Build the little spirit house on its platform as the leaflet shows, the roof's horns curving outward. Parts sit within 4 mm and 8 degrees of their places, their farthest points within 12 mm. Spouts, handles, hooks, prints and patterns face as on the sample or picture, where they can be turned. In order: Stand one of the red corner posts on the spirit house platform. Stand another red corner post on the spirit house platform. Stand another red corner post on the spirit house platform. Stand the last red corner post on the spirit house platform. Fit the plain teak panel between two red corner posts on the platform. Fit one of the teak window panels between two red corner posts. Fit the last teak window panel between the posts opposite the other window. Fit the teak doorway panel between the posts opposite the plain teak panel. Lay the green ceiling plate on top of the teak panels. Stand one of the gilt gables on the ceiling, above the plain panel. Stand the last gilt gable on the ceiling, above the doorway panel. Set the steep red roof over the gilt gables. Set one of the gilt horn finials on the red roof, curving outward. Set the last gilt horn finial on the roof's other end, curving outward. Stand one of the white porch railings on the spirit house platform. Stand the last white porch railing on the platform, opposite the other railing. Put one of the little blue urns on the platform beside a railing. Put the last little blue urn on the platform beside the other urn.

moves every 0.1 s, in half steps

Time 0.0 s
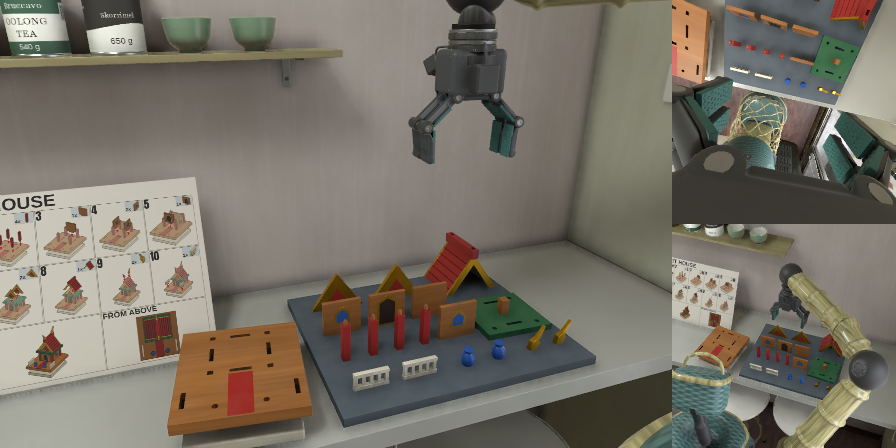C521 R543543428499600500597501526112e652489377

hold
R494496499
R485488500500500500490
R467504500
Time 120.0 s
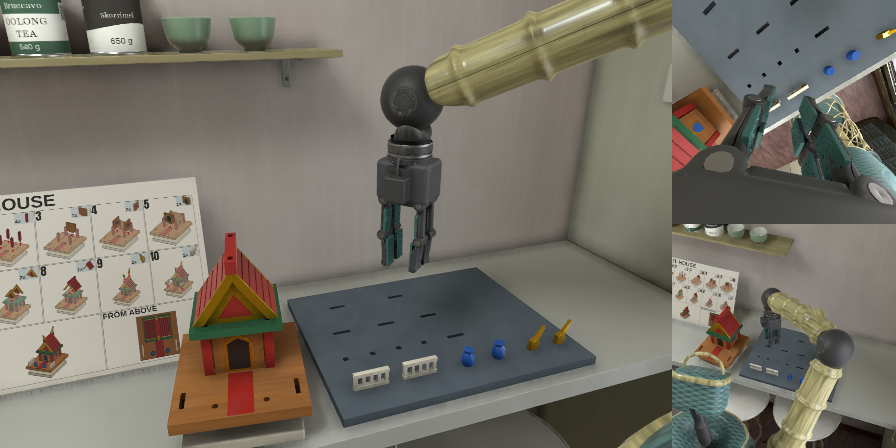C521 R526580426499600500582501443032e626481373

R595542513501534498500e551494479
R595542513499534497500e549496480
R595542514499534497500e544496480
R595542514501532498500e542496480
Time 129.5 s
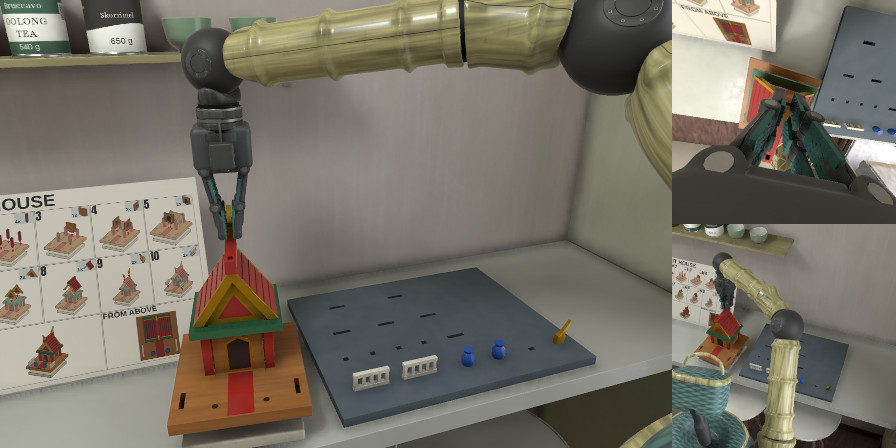C521 R457566426499600499598501519009e571502387

R500500500500500500517
hold
hold
hold
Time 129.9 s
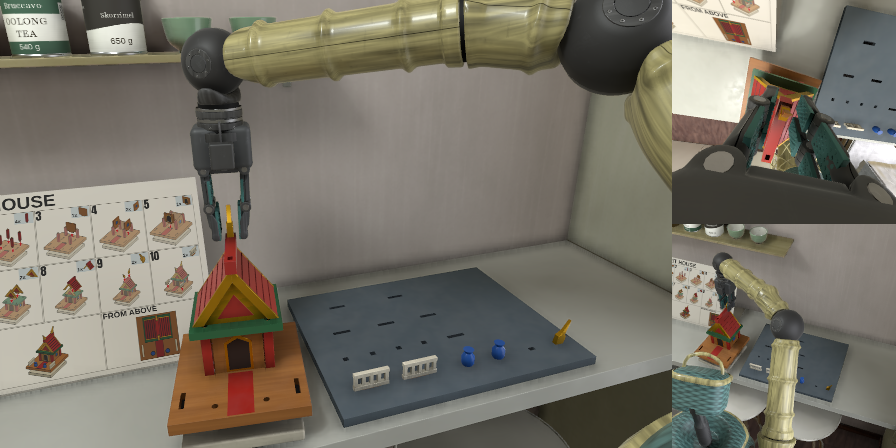C521 R457566426499600499598501519026e571502387

R500496500
R500486500
R501468498
R501438498
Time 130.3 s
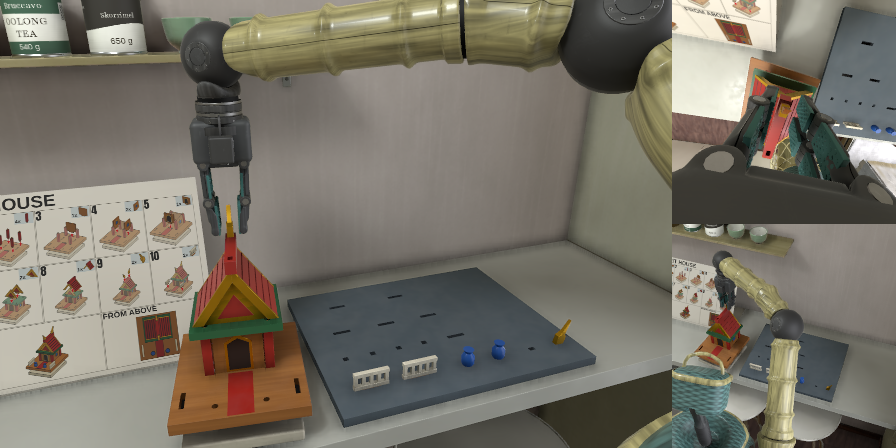C521 R457563426499600499598501519026e571501386

R504416500e498488486
R530420502500494500500e523482493
R561440506500486500500e555476501
R589476507500476500500e586476513
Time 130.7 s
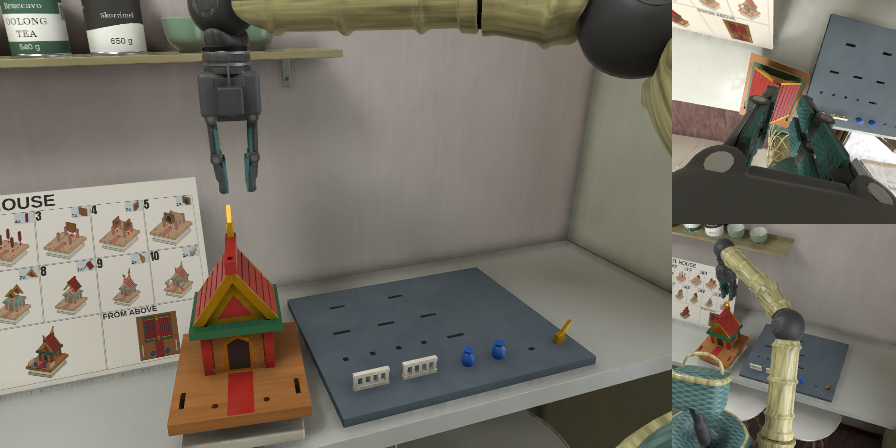C521 R461548426499600499597501523026e576497384

R601508509500468500500e603484525
R601530509498464499500e608494529
R600540508498464499500e605502530
R598544507501464498500e601508529
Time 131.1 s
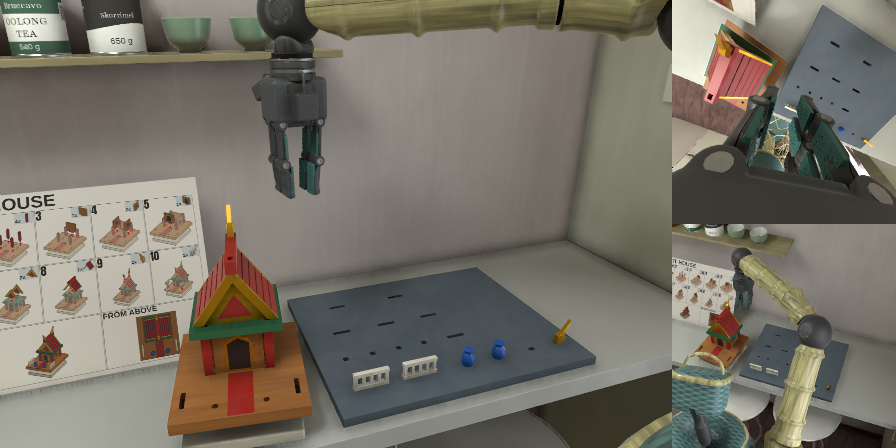C521 R483551428499600499589501545026e600495390

R595544508501464498500e599514528
R595546508500464500500e599520528
R594548510500464500500e597524524
R595548508498464499500e596528522
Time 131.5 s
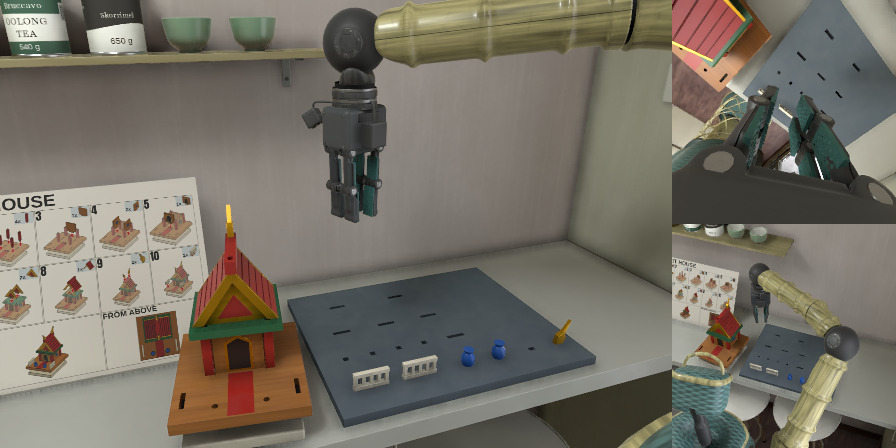C521 R506562430499600500571501570026e622499396

R596546506498464499503e595532519
R595546508501464498500e595534517
R593546507501466498500e593536514
R583540507500470500500e582536509
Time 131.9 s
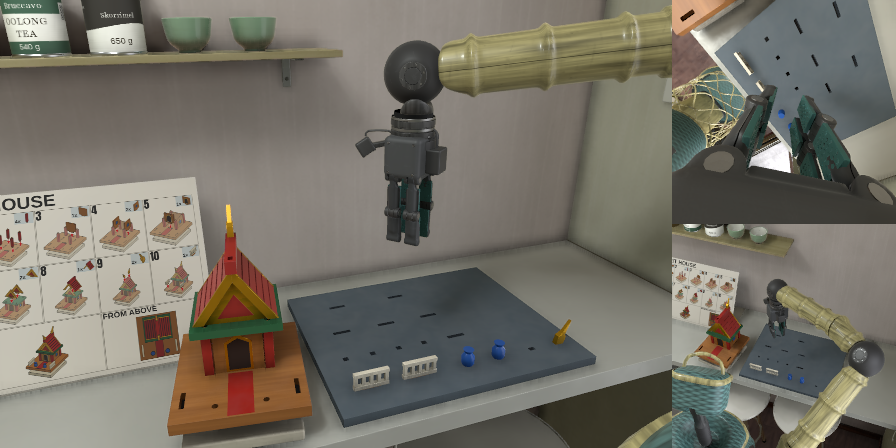C521 R525571432499600500552500585029e643506399

R570534505498474499500e568532505
R548524504499480497500e547524504
R531516503501486498500
R515508500
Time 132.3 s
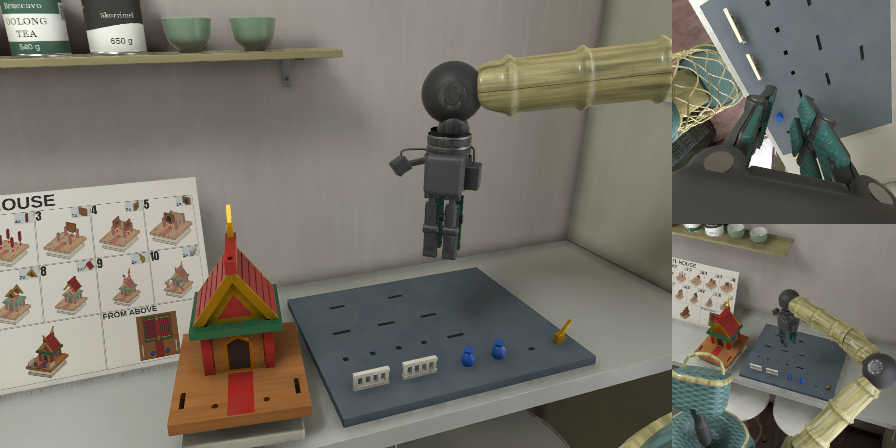C521 R539579433499600500535501594029e655512400

hold
hold
hold
hold
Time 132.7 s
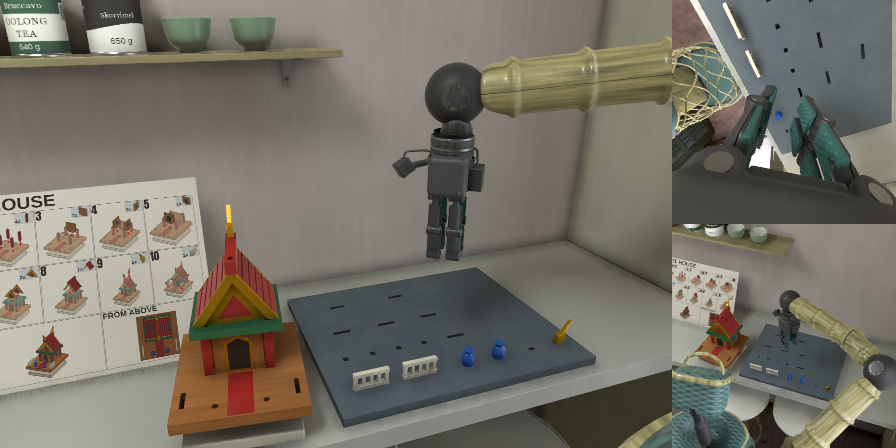C521 R540579433500600500534501594029e656512400

hold
Re491474481
R498500499e481448460
Re475440453
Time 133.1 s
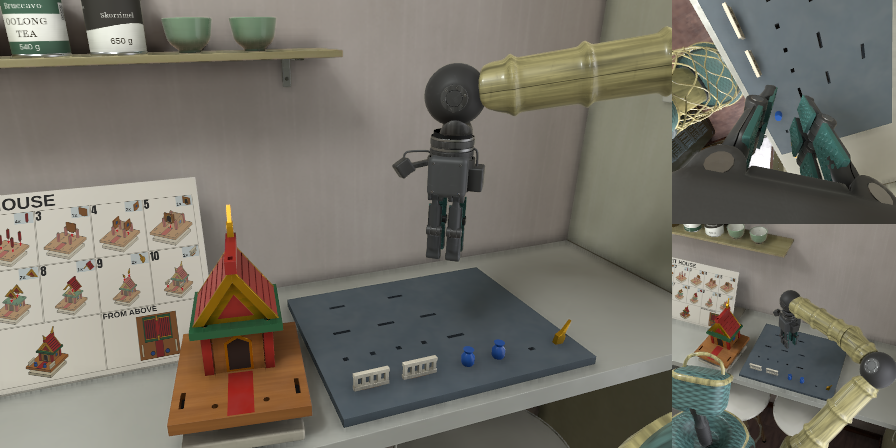C521 R540579433500600499534501594029e654507396

Re473440453
Re470442451
Re466446449
R499498497e462448448
